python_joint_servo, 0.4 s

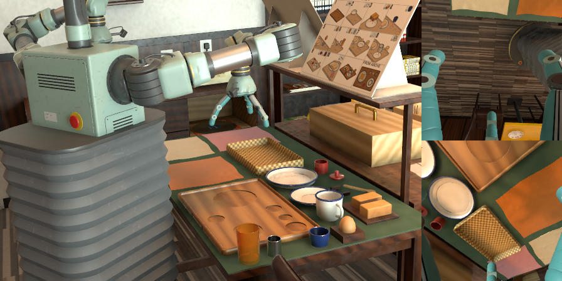R joints 104 41 -105 108 -112 97 137, 475 -192 209, 0 0 -100, 18 98 0, 142, tips 0 -99 135, 86 49 136, -85 50 135. L joints 112 65 -84 114 -124 140 -91, 393 344 360, 0 0 -100, 0 -100 0, 142, tips 0 82 147, 71 -41 147, -71 -41 147. Torso joints 380. Base. Camera -961 -1205 702, 75 60 -30, 61 -79 -6
right.servo_j([1.807, 0.708, -1.831, 1.890, -1.949, 1.696, 2.387])
right.gripper.move(0.142)
right.move_thumb(0.000, -0.099, 0.135)
right.move_index(0.086, 0.049, 0.136)
right.move_middle(-0.085, 0.050, 0.135)
left.servo_j([1.961, 1.128, -1.475, 1.984, -2.169, 2.449, -1.592])
left.gripper.move(0.142)
left.move_thumb(0.000, 0.082, 0.147)
left.move_index(0.071, -0.041, 0.147)
left.move_middle(-0.071, -0.041, 0.147)
torso.move(0.380)
base.move(0.000, 0.000, 0.000)

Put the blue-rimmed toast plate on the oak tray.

right.servo_j([1.727, 0.855, -1.880, 1.805, -1.999, 1.624, 2.312])
